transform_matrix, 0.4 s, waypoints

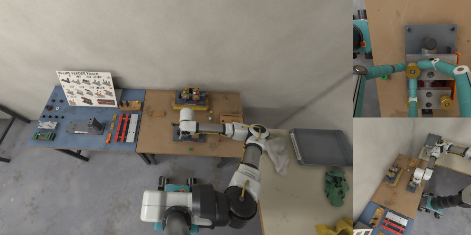R 447 -36 100, 0 0 -100, 86 -51 0, 21, tips 0 -16 199, 16 7 199, -13 10 199. Base. Camera 41 -4 1168, 45 3 -89, 5 -100 0
matrix: 0.510 0.860 -0.002 0.447 0.860 -0.510 0.002 -0.036 0.001 -0.003 -1.000 0.100; gripper: 0.021; thumb: 0.000 -0.016 0.199; index: 0.016 0.007 0.199; middle: -0.013 0.010 0.199
base: 0.000 0.000 0.000

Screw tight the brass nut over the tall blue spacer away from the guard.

matrix: 0.543 0.840 -0.003 0.448 0.840 -0.543 0.003 -0.035 0.001 -0.004 -1.000 0.101; gripper: 0.026; thumb: 0.000 0.012 0.188; index: -0.024 -0.009 0.181; middle: 0.016 -0.015 0.182
